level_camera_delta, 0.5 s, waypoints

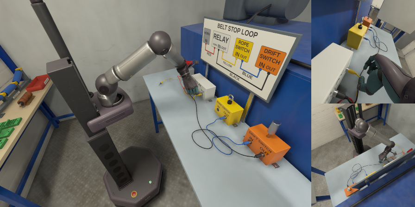R 210 589 811, 26 96 6, 22 0 -97, 12, tips 17 28 106, 17 66 108, 7 43 74, -10 40 65, -22 40 56. Base. Camera 652, -7 62 78, 99 11 0

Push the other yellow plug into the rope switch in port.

R439477482506495477501t500500500i500500500m500500500r500500501l500500502 B500500500
